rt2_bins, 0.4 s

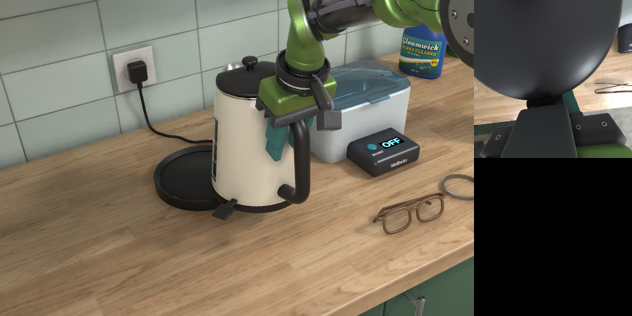R 332 -369 173, 19 -18 -97, -69 -72 0, 28. Camera 191 297 615, 25 -79 -56, -96 -28 -4

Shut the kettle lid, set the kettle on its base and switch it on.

0 182 105 125 129 128 129 255
